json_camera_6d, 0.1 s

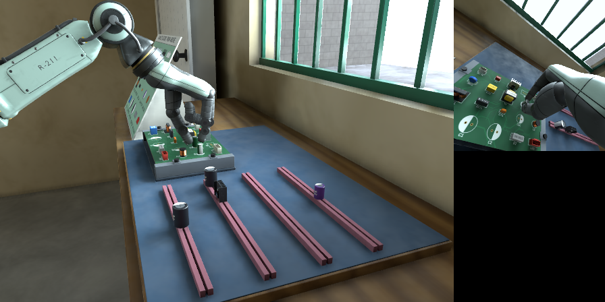R -67 -32 712, 8 92 37, 98 -14 14, 1, tips 20 42 149, 22 69 150, 8 54 78, -13 51 69. Base. Camera 291, -2 -94 -35
{"arm": {"position": [-0.067, -0.032, 0.712], "rotation": [-0.182, -0.355, 0.917, 0.980, -0.142, 0.139], "gripper": 0.001, "thumb": [0.020, 0.042, 0.149], "index": [0.022, 0.069, 0.150], "middle": [0.008, 0.054, 0.078], "ring": [-0.013, 0.051, 0.069]}, "base": [0.000, 0.000, 0.000]}

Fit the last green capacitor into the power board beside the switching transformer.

{"arm": {"position": [-0.067, -0.030, 0.712], "rotation": [-0.182, -0.355, 0.917, 0.980, -0.142, 0.139], "gripper": 0.000, "thumb": [0.021, 0.047, 0.148], "index": [0.022, 0.064, 0.148], "middle": [0.008, 0.054, 0.078], "ring": [-0.013, 0.050, 0.069]}, "base": [0.000, 0.000, 0.000]}
